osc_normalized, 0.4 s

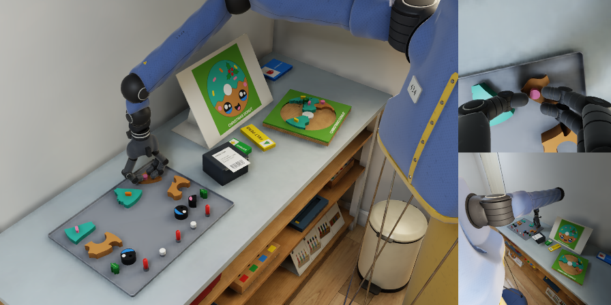R 803 -492 25, -1 1 -100, -92 -40 0, 20, tips 0 -22 159, 15 21 160, -15 21 160. Camera 851 949 1276, -18 -76 -63, -98 22 1

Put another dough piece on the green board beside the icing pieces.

[-0.004, 0.000, -0.023, 0.000, 0.000, 0.000, 0.76, 0.000, 0.015, 0.000, 0.000, -0.015, 0.000, 0.000, -0.016, -0.003]
